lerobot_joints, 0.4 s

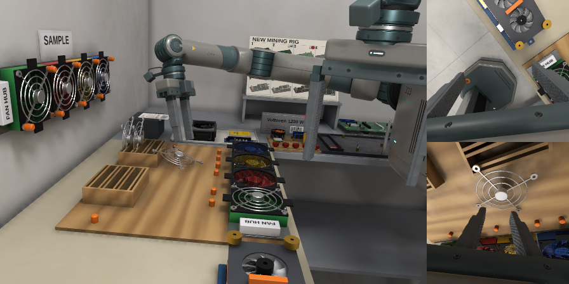R joints 93 28 -86 68 -70 97 -112, 686 -157 98, -23 25 -94, -46 -88 -12, 46. L joints 137 65 -105 134 -57 97 -51, 370 318 225, 0 0 -100, 87 -49 0, 128. Torso joints 547. Base. Camera 555 778 385, 4 -95 -30, -100 -7 6
{"right_j1.pos": 93.1, "right_j2.pos": 27.9, "right_j3.pos": -85.5, "right_j4.pos": 67.5, "right_j5.pos": -69.8, "right_j6.pos": 96.9, "right_j7.pos": -111.6, "right_grip.pos": 36, "left_j1.pos": 137.2, "left_j2.pos": 65.5, "left_j3.pos": -105.2, "left_j4.pos": 134.5, "left_j5.pos": -57.1, "left_j6.pos": 96.7, "left_j7.pos": -51.2, "left_grip.pos": 100, "t1.pos": 546.8, "forward.pos": 0.0, "left.pos": 0.0, "turn_left.pos": 0.0}

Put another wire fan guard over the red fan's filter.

{"right_j1.pos": 92.6, "right_j2.pos": 27.2, "right_j3.pos": -85.3, "right_j4.pos": 64.9, "right_j5.pos": -69.0, "right_j6.pos": 97.9, "right_j7.pos": -114.0, "right_grip.pos": 36, "left_j1.pos": 137.2, "left_j2.pos": 65.5, "left_j3.pos": -105.2, "left_j4.pos": 134.5, "left_j5.pos": -57.0, "left_j6.pos": 96.7, "left_j7.pos": -51.2, "left_grip.pos": 100, "t1.pos": 546.8, "forward.pos": 0.0, "left.pos": -0.1, "turn_left.pos": 0.0}
